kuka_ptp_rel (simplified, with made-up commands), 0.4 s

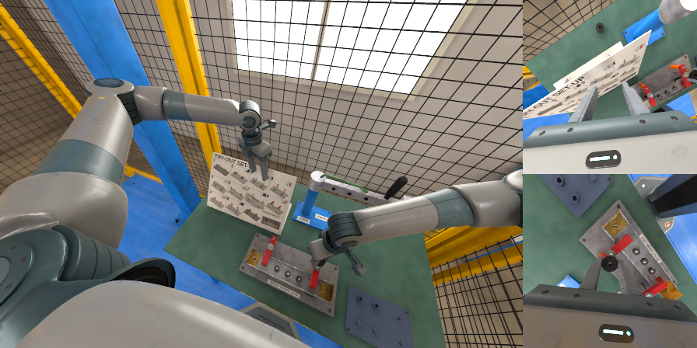R joints 87 21 -126 127 62 -63 -106, 393 -85 992, 1 0 -100, -64 77 0, 37. L joints 93 48 -103 111 88 -73 40, 575 230 1143, 4 -10 -99, -39 -92 8, 58. Torso joints 939. Base. Camera 130 32 1667, 63 26 -73, 39 -92 0

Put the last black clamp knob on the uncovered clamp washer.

R: PTP_REL {A1 0.35, A2 0.05, A3 -0.33, A4 0.75, A5 -0.37, A6 -0.03, A7 -0.42}
R: GRIP(27.0)
L: PTP_REL {A1 -1.97, A2 -9.56, A3 2.47, A4 -17.54, A5 3.31, A6 1.26, A7 -28.75}
SET_torso({t1 -2.7})
